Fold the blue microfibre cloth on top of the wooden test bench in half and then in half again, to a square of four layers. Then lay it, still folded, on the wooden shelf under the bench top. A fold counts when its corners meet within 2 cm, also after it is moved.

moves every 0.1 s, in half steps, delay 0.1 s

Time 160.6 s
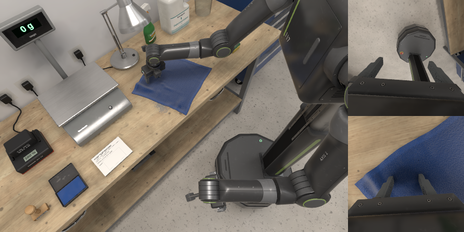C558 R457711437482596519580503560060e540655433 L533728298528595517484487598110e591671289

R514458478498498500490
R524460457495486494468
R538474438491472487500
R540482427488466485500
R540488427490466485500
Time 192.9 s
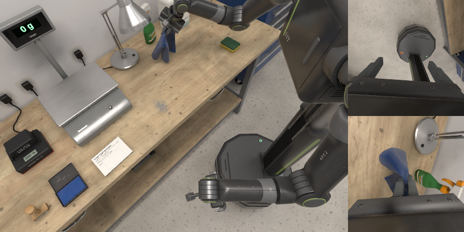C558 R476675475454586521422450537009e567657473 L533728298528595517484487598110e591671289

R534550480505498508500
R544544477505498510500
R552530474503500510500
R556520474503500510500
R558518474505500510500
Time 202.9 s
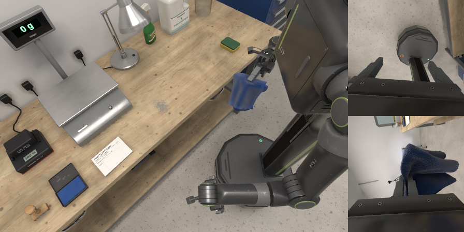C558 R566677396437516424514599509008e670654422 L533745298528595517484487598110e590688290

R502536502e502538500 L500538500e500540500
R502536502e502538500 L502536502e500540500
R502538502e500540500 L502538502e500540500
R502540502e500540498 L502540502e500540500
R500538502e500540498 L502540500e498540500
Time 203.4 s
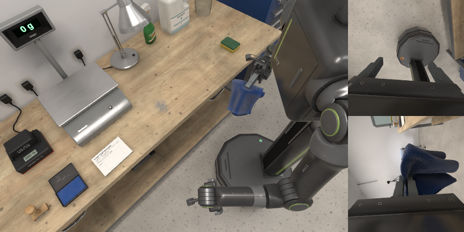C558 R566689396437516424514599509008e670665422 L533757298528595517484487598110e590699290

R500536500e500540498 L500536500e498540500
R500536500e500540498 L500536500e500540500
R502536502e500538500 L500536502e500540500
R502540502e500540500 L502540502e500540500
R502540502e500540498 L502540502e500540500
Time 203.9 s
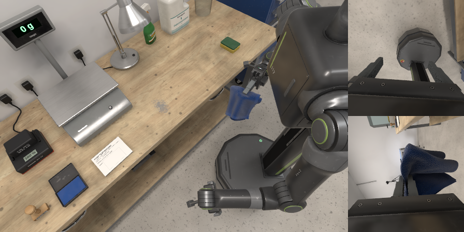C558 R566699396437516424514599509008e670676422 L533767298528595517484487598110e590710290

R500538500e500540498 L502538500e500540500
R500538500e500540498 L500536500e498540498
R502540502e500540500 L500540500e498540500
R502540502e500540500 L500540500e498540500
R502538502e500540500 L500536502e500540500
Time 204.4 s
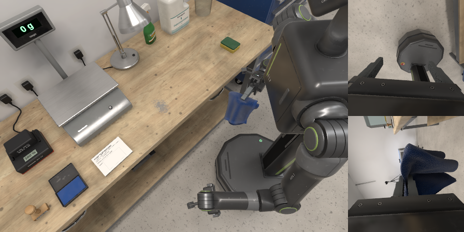C558 R566710396437516424514599509008e670687422 L533779298528595517484487598110e590721290

R500538502e500540498 L500538502e500540500
R500538502e500540498 L502538500e500540500
R500538500e500540498 L502538500e500540500
R502538500e500540498 L502540500e500540500
R502538502e500540498 L500540502e500540500
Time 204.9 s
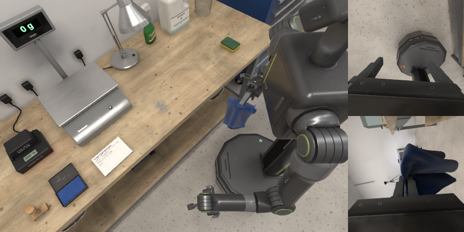C558 R566722396437516424514599509008e670698422 L533791298528595517484487598110e590732290

R502538502e500540500 L500538502e500540500
R500540502e500540498 L500538502e500540500
R500538500e500538498 L502536500e500540500
R500538500e500538498 L502538500e500540500
R502536502e502538500 L500536500e500540498
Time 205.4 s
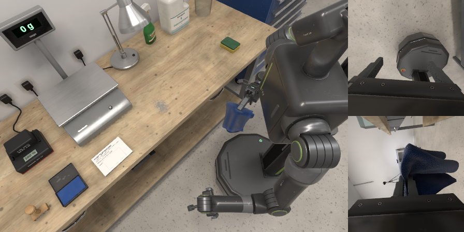C558 R566733396437516424514599509008e670709422 L533801298528595517484487598110e590743290

R502538502e502540500 L500538500e498540500
R502538502e500540500 L500536500e500540500
R500534500e500538500 L502534502e500540498
R500526500e502536500 L502526502e500538498
R500518500e502526500 L502518500e500528498
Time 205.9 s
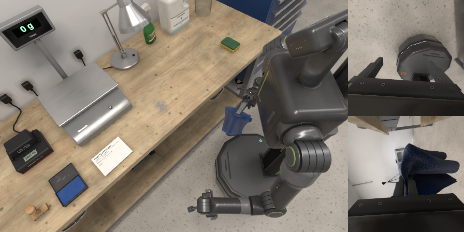C558 R566743396437516424514599509008e670719423 L533811298528595517484487598110e591754289

R502512502e502514500 L500512500e500516498
hold
hold
hold
hold
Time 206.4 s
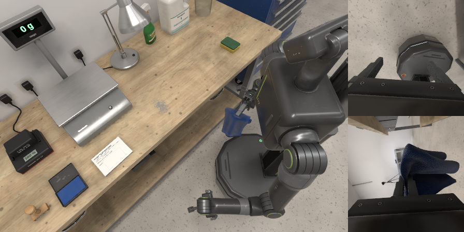C558 R566744396437516424514599509008e670721423 L533812298528595517484487598110e590756289

R500504500 L502504500
R500510500e500512498 L502510500e500510500
R500518502e500520500 L500518500e500520500
R500524502e502528500 L500524500e498528500
R502530500e502532498 L500530500e500534500
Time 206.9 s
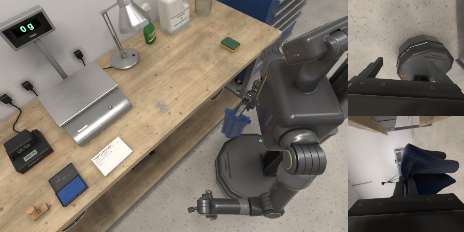C558 R566748396437516424514599509008e670725423 L533816298528595517484487598110e590759289

R502538500e500538498 L502538502e500540500
R500544502e500542498 L502544502e500542502
R500550502e498544498 L500550500e498542502
R500548500e498542498 L500546500e498542500
R500542500e500540498 L500542500e498540500
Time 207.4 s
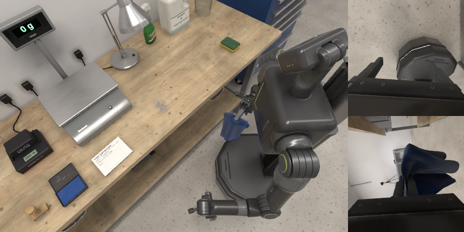C558 R566761396437516424514599509008e670737422 L533829298528595517484487598110e590770290

R502540502e500538500 L500540502e500540500
R502540502e500538500 L500540502e500540500
R502536500e500538498 L500536500e500540500
R500538500e500540498 L502538500e500540500
R500538500e500540500 L502538500e500540500
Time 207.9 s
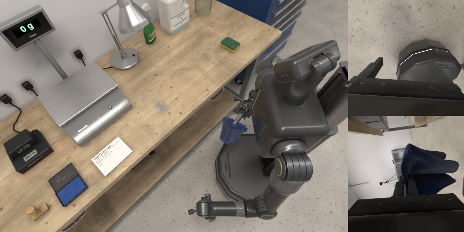C558 R566771396437516424514599509008e670747422 L533839298528595517484487598110e590781290

R500536502e500538500 L500536500e500540500
R502538502e500538500 L500538500e498540500
R502540500e500540498 L500538500e500540500
R500538500e500540498 L500538502e500540500
R500536500e500540500 L500536502e500540500
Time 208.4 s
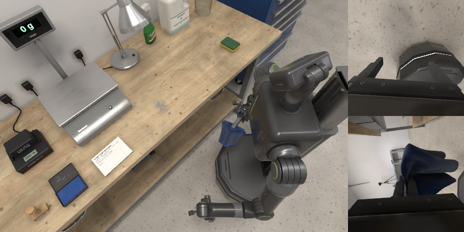C558 R566782396437516424514599509008e670758422 L533850298528595517484487598110e590792290

R500540502e500540500 L502540500e500540500
R500540502e500540500 L502540500e500540500
R500538500e500540498 L500538500e500540500
R502536500e502538498 L500538500e498540500
R502536500e502538500 L500536500e500540500
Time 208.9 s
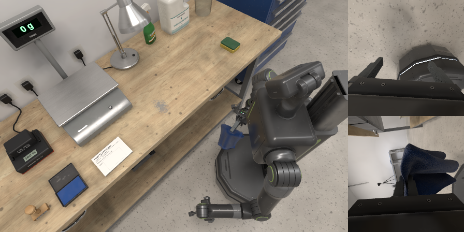C558 R566793396437516424514599509008e670769422 L533861298528595517484487598110e590803290

R500540502e500540500 L500540500e500540500
R500540502e500540500 L500538500e500540500
R500540500e500540498 L500540502e500540500
R500538500e500540498 L500538500e500540500
R500538500e500538500 L500538500e500540500
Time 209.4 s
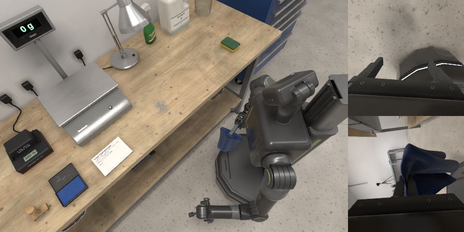C558 R566805396437516424514599509008e670780422 L533873298528595517484487598110e590814290

R502538502e500538500 L500536500e500540500
R502538500e502538500 L500538500e500540500
R500538500e500540498 L502538500e500540500
R500536500e500540500 L502538500e500540500
R500538502e500540500 L500538500e500540500
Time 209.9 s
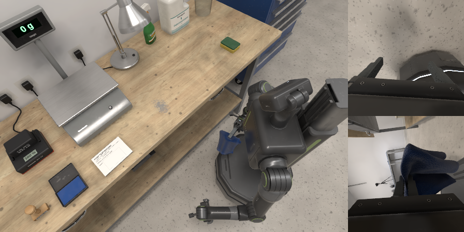C558 R566815396437516424514599509008e670791422 L533883298528595517484487598110e590825290

R500540502e500540500 L500538500e498540500
R500540500e500540498 L500538500e498540500
R500538500e500540498 L500538500e500540500
R500532500e502538500 L500534500e500540500
R502526500e504536502 L500526502e500540498
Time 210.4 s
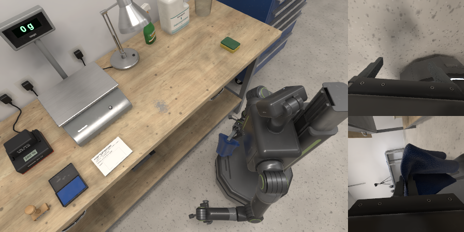C558 R566826396437516424514599509008e670802422 L533894298528595517484487598110e590836290

R502520502e502526502 L500520502e500530498
R500512502e500516500 L502512500e500516498
R500506500
R500502500 L500502500
hold
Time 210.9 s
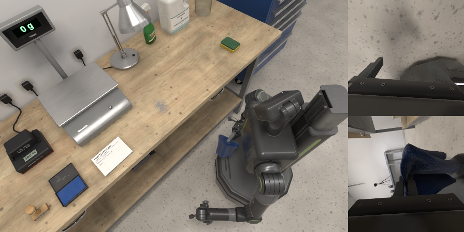C558 R566829396437516424514599509008e670806423 L533897298528595517484487598110e591841289

hold
hold
hold
hold
hold
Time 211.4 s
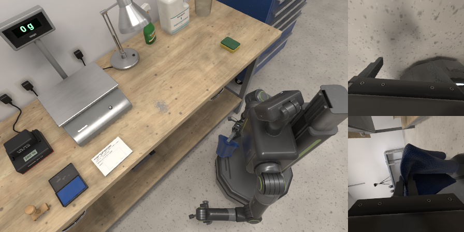C558 R566829396437516424514599509008e670806423 L533898298528595517484487598110e590840289

hold
hold
hold
hold
hold
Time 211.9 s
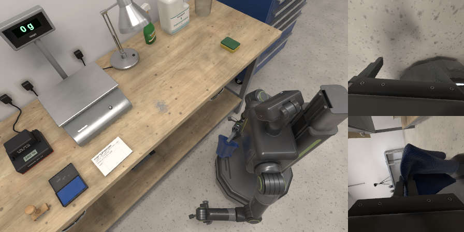C558 R566829396437516424514599509008e670806423 L533898298528595517484487598110e590841289

hold
hold
hold
hold
hold
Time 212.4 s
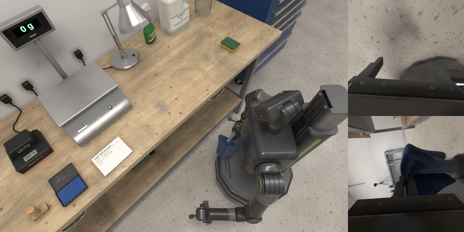C558 R566829396437516424514599509008e670806423 L533898298528595517484487598110e590841289

R490506503500486500500
R479512506504470498500
R469514515510466495500
R464512522513468495500
R457510527517472494500
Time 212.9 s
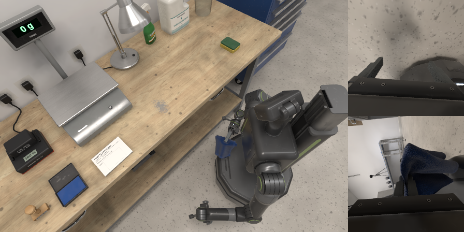C558 R561832399455521413514598517008e656819449 L533898298528595517484487598110e590841289

R453508531522474496500
R450502538526476497500
R448496542530478499500
R450492542532480501500
R456488539532482501500
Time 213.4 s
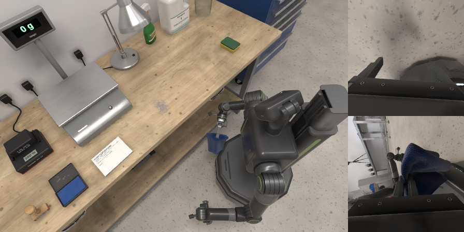C558 R546832410478546414510589545008e626823478 L533898298528595517484487598110e590841289

R465486534530482503500
R473488533529478505500
R481492532529478505500
R487494532529478505500
R488496536529476507500
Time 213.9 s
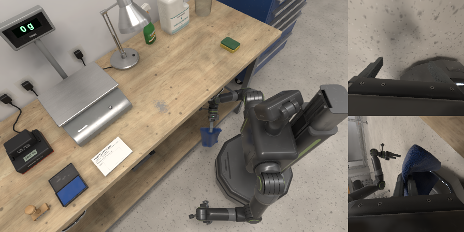C558 R539830418491566425498575566008e604819490 L533898298528595517484487598110e591841289

R484498540529476507500
R481500546529478507500
R475500551529480509500
R470498556532480513500
R468498556532480513500
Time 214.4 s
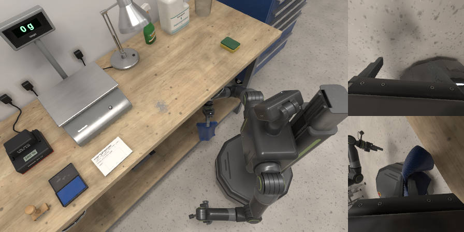C558 R533830433500585447476551582008e590815494 L533898298528595517484487598110e591841289

R466498556530482515500
R466500556528482517500
R466502554526482517500
R465504552526482519500
R463506548526482521500
